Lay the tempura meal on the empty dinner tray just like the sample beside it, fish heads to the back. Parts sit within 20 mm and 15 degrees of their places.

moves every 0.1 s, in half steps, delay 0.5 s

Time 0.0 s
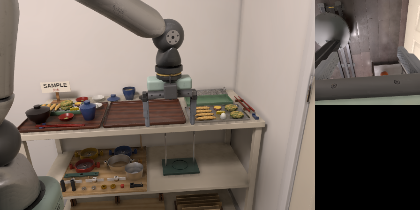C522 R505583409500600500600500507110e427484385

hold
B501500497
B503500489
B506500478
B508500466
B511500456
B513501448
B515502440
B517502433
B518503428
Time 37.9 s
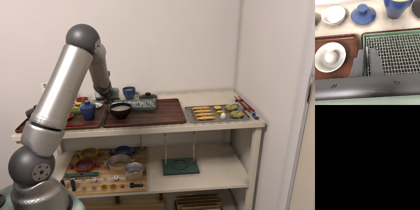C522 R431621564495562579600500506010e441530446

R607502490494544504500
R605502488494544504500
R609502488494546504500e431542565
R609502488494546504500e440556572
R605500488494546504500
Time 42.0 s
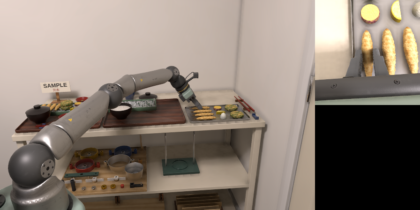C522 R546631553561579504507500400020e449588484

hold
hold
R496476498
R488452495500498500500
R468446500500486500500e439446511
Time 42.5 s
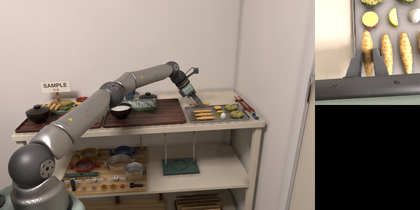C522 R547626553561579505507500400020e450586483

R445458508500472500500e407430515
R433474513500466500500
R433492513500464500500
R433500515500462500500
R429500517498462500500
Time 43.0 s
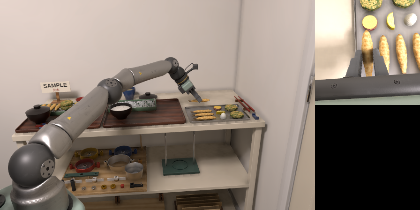C522 R544619553561579507512500401020e444580484

R431502517498464500500
R431502517500464500500
R431500515500464502500
R431498515500464502500
R431498515500462500500e488454467
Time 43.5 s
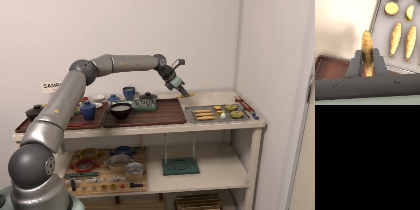C522 R525615556555579528546500411020e424561482

R429500515500462500500
R429502515500464500500
R431500513500464500500
R429500513500462502500
R429500513500462502500
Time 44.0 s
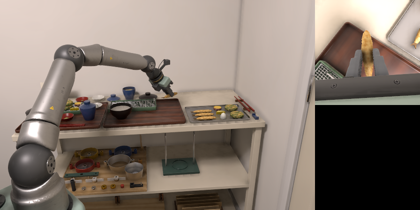C522 R507615560543579544571500430020e419549475

R429500513500464500500
R429500513500464500500
R429500513500462500500
R429504513500462500500e509494491
R433516511500466502500
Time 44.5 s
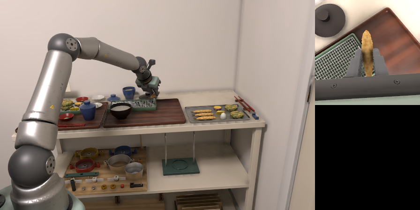C522 R487616564525579556591500459020e419539465

R439534509498470502500
R462546505500480500500
R480550502500490500500
R496536500
R498520500
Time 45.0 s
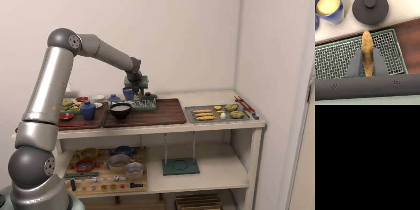C522 R467616568504578562600500494020e422534460

hold
R500504500500500500506
hold
hold
hold
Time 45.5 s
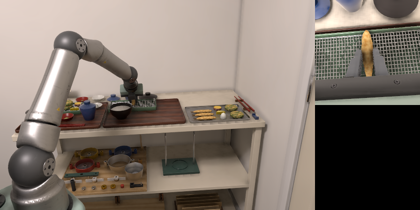C522 R460627569496579561600500507020e426537462

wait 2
R502480498
R508460497500504502500
R537456491498520502500
R567466483496536504503
R582480476496544504500
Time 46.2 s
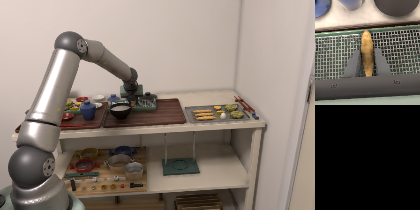C522 R460628569496579561600500507026e426537462

R588492475494548504500
R588496475494548506500e480518525
R588494473496548506500
R588496473496548504500
R588498473494550504500
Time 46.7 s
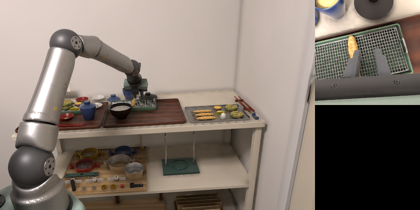C522 R473618565508580559599502483029e423535461

R586496473494550504500
R587496471494548504500
R587496471496548504500
R587496471496550504500
R587496469494550506500
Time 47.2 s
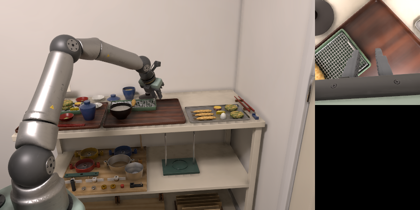C522 R495617558527584547583505444029e420540467

R585496470494548506500
R583496470496546504500
R576496474496544504500
R560498479496536504500
R541500485498524502500
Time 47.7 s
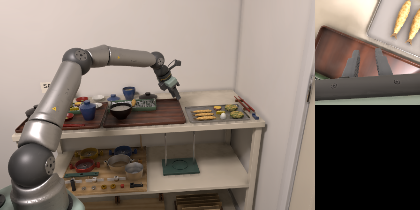C522 R521616549542588523544503410029e428556478

R519496493500512500500
hold
hold
hold
R506516500
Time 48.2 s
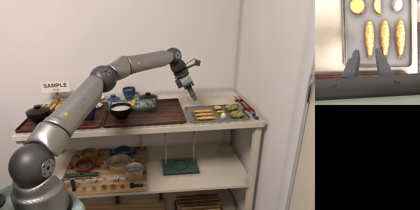C522 R539615543543590504510500401029e445570480

R514532501
R520548502
R522552502
R522552502
R520544502
